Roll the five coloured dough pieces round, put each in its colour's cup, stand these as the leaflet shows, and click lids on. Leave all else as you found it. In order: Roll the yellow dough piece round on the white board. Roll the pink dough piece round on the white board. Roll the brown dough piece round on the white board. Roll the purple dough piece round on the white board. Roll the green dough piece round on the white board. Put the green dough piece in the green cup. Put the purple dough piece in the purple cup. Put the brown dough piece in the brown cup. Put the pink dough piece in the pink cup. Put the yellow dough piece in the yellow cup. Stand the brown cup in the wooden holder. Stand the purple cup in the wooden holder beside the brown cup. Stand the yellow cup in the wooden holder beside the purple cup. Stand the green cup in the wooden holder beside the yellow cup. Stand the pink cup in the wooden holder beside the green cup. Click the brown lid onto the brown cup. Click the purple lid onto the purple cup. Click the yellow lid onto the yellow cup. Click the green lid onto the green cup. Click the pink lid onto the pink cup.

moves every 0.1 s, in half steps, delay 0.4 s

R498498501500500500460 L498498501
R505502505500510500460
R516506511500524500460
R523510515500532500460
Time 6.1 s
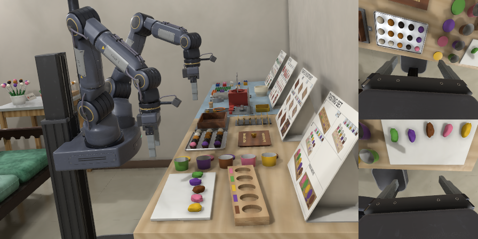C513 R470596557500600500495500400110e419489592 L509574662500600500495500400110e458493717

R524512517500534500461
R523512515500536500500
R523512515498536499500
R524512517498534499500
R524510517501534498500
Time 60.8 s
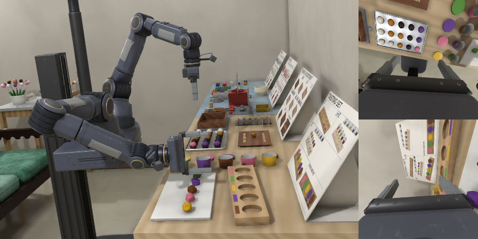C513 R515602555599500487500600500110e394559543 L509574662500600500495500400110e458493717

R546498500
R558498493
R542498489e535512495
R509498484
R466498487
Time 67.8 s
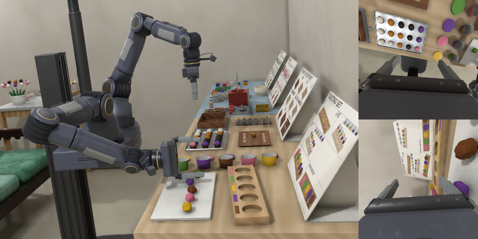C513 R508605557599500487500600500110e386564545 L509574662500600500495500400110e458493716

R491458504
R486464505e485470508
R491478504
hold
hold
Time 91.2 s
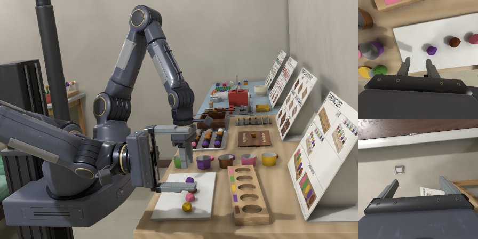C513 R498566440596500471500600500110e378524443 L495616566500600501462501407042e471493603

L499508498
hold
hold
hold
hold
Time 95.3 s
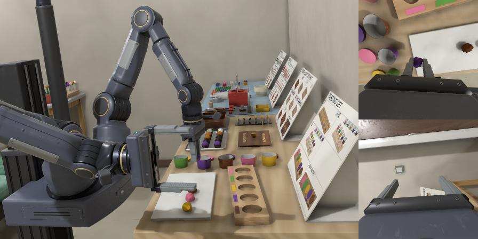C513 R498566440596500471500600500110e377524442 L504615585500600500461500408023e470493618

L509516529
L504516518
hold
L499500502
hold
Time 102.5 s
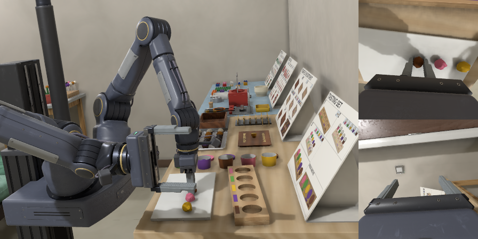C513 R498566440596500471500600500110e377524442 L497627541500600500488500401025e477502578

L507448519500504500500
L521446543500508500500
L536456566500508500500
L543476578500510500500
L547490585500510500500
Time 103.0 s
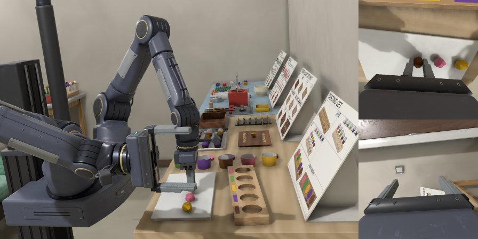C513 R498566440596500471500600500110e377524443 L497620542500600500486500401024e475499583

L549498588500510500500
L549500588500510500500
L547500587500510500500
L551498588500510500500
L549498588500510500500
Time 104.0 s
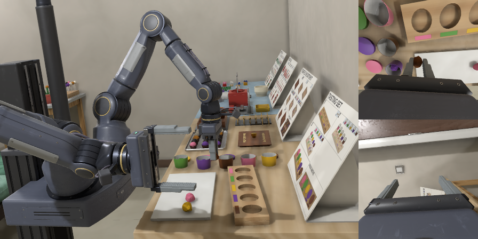C513 R498566440596500471500600500110e377524442 L521614584499600499468499405024e479498616

L515518529502504499500
L508516517
hold
hold
hold
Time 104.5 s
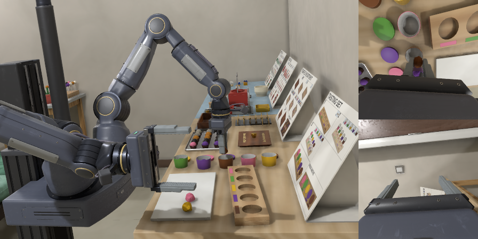C513 R498566440596500471500600500110e377524442 L530616598500600500463500407024e481501621

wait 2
L500506500498500499500
L500512500
L499514502
L498510501
L498506501
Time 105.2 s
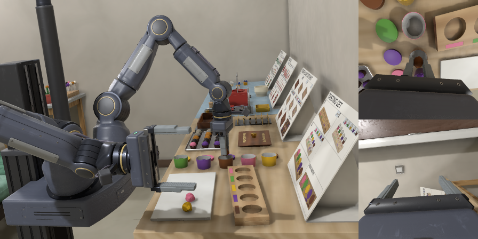C513 R498566440596500471500600500110e377524443 L530618600500600500462500407024e482502621

hold
hold
hold
L499498502500500500519
hold
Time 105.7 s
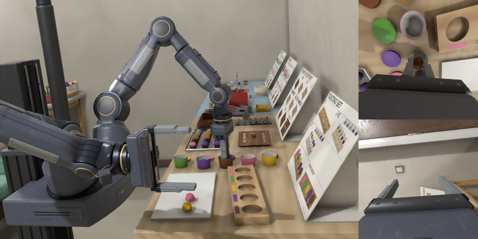C513 R498566440596500471500600500110e377524443 L531621600500600500462500407024e484503621

hold
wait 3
L494490492
L489470480
L479466457
L463478430
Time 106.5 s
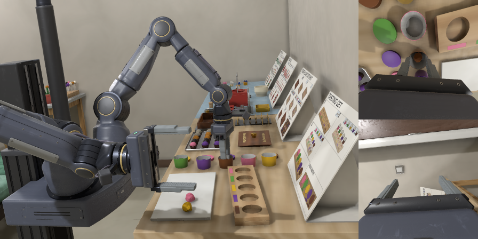C513 R498566440596500471500600500110e377524443 L531621600500600500462500407043e484503621

L454492411
L451498404
L451498404
L451498404
L453498404
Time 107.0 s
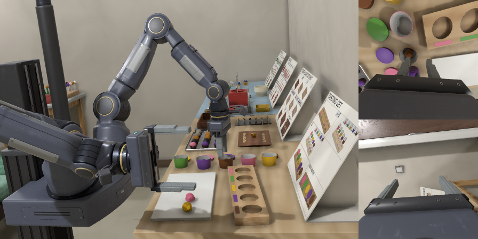C513 R498566440596500471500600500110e377524442 L525615588500600500462500407043e480499615

L451498400
L450498401
L451500404
L454500409
L456498411
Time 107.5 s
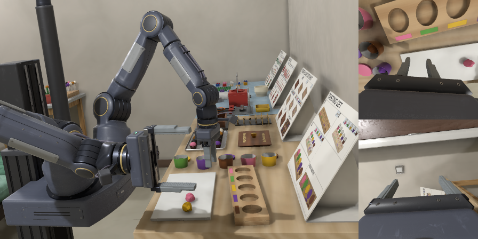C513 R498566440596500471500600500110e377524443 L512615561500600500462500407043e478498599

L461500423
L466504435
L474512451
L484520469
L492518485
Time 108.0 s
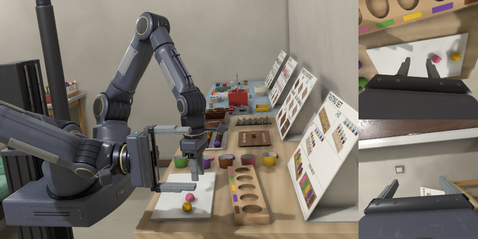C513 R498566440596500471500600500110e377524443 L500615535500600500462500407043e475500582

L497508495
hold
hold
hold
hold
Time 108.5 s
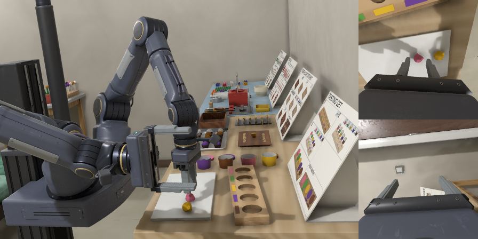C513 R498566440596500471500600500110e378524443 L495619525500600500462500407043e475503574

L495510505
L492522506
L494524507
L497522503
L497520503e514514495
L498514501e513512497
L499506502e505506497
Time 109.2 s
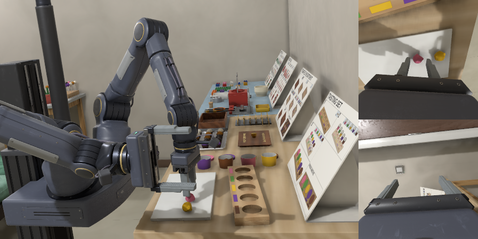C513 R498566440596500471500600500110e377524443 L495622526500600500462500407043e475504573

Le501502496
hold
hold
L498500501500500500484
L498502501
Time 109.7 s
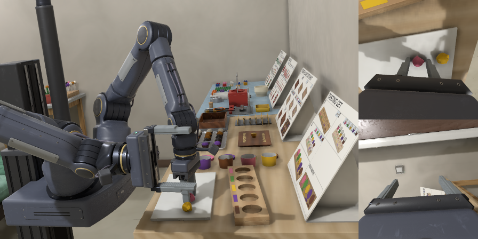C513 R498566440596500471500600500110e377524443 L494626526500600500462500407043e477506572

hold
L499500502
hold
hold
L499500502500500500497
hold
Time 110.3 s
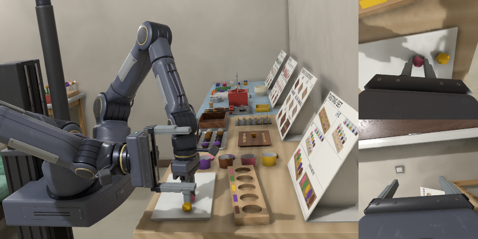C513 R498566440596500471500600500110e377524442 L494627526500600500462500407027e478506571

hold
hold
L499484504
L500458506
L513442522
L537444547
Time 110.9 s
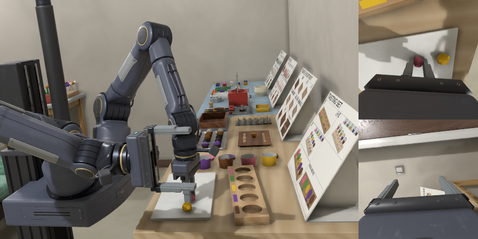C513 R498566440596500471500600500110e377524442 L494627526500600500462500407024e478507571

L555462571
L565480582
L566494584
L566498586
L569500591500500500500
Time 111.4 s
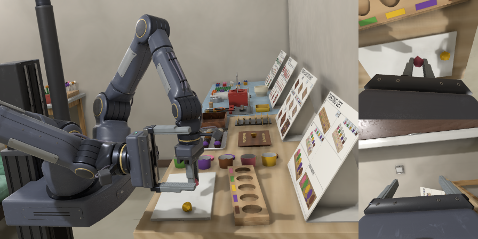C513 R498566440596500471500600500110e377524442 L502615535500600500462500407024e477500584

L569500589
L568500587
L566498584
L568498587
L568500587
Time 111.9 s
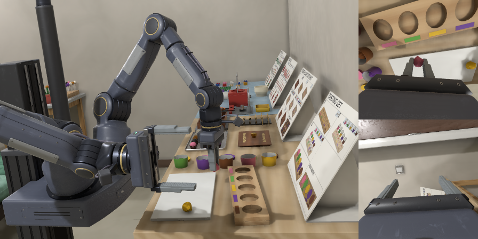C513 R498566440596500471500600500110e377524442 L520615558500600500462499408024e483501600

L568500587
L563500581
L554500569
L546504560
L535510547
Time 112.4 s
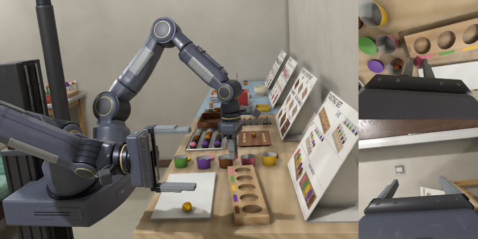C513 R498566440596500471500600500110e377524442 L539614582500600500462500408024e488505612

L521518530
L510516515
hold
L499500502
hold
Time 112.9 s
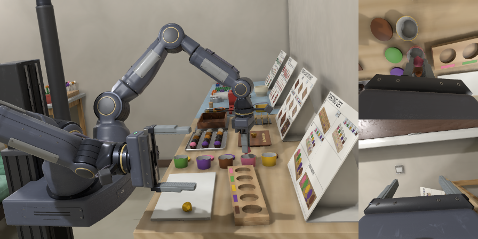C513 R498566440596500471500600500110e377524442 L550617596500600500462499408024e492510618

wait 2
L498506499
L501512498
L500514500
L499510502
hold
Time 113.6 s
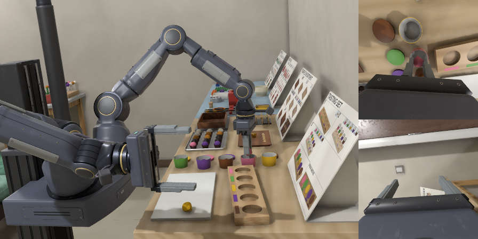C513 R498566440596500471500600500110e377524442 L551618596500600500462500408024e493511618

hold
hold
L498500499500500500518
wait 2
L499498502
hold
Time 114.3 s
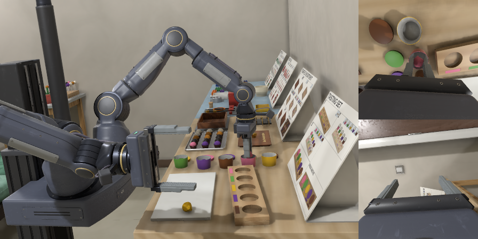C513 R498566440596500471500600500110e377524442 L551621596500600500462500407024e494513618

hold
L493488494
L486470484
L471466461
L455478436
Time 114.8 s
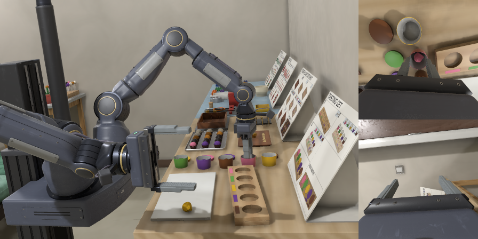C513 R498566440596500471500600500110e377524442 L551621596500600500462500408042e494513617

L445492421
L439496413
L437498410
L437498412
L437498412
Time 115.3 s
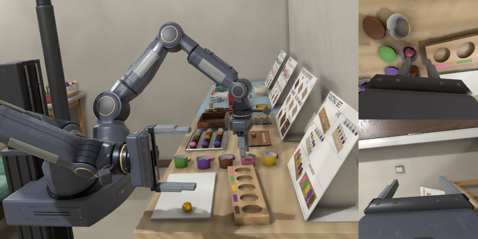C513 R498566440596500471500600500110e377524442 L543616583500600500462500407042e490507612

L439498413
L439498413
L439498413
L439500413
L440500415
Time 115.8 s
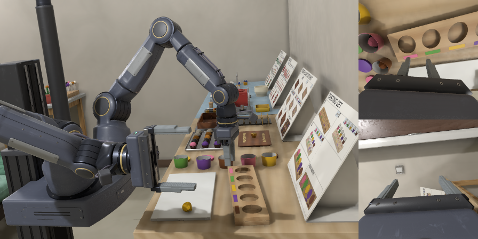C513 R498566440596500471500600500110e377524442 L528615561500600500462500407042e485503599

L438498415
L438498415
L440498415
L445498421e484514452
L451500429e485514455
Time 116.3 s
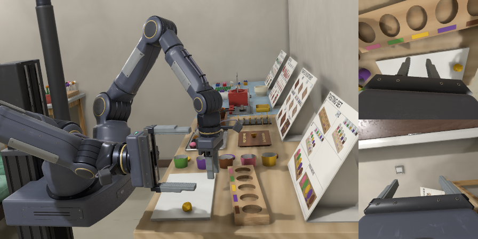C513 R498566440596500471500600500110e377524442 L511615537500600500462500407042e480503583

L459506445
L468512458
L480518474
L489516487
L497508497
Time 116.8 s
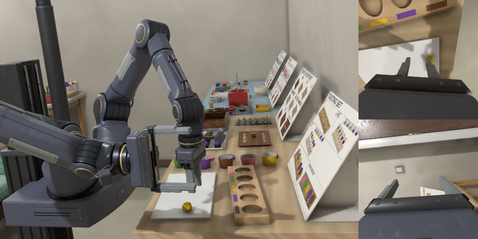C513 R498566440596500471500600500110e378524443 L497616515500600500462500407042e475506569

hold
hold
hold
hold
L495510505
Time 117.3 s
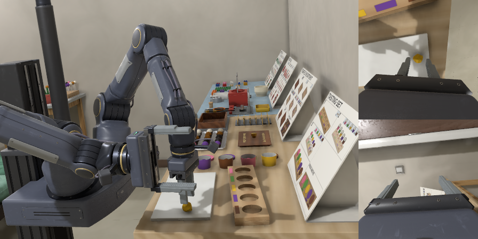C513 R498566440596500471500600500110e378524443 L493619509500600500462500407042e474508565

L492522506
L495524505
L497522503
L499518504
L499514504
hold
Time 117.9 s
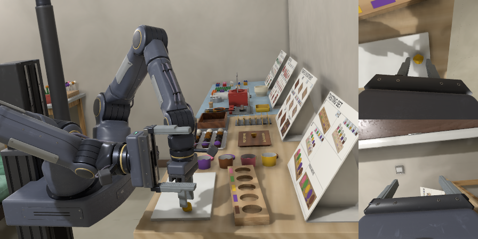C513 R498566440596500471500600500110e377524442 L492623510500600500462500408042e475510563

L498502501
hold
hold
L499498502500500500485
L499500502
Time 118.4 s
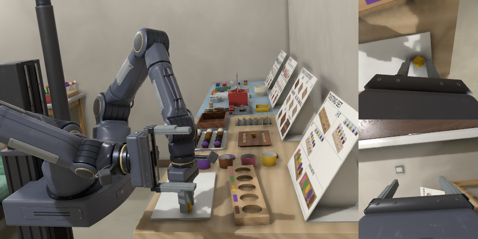C513 R498566440596500471500600500110e377524442 L492627510500600500462500407042e475511562

hold
hold
L499500502
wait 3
L498498501500500500497
hold
hold
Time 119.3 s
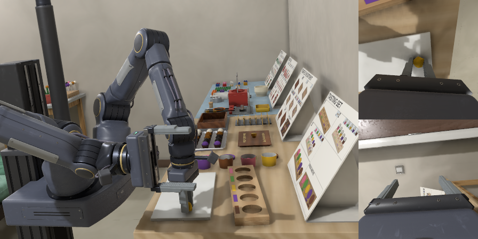C513 R498566440596500471500600500110e377524442 L492627510500600500462500407027e475512562

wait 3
L499484502
L503458505
L517442521
L539444548
L558462570
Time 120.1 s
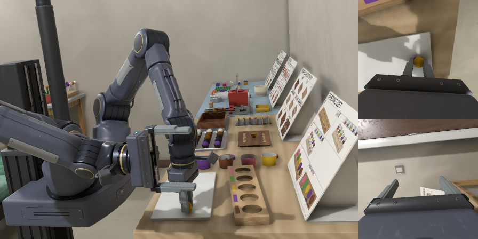C513 R498566440596500471500600500110e377524442 L492626510500600500462500407024e475511562

L572480580
L574492584
L573498584
L574500584
L576500585
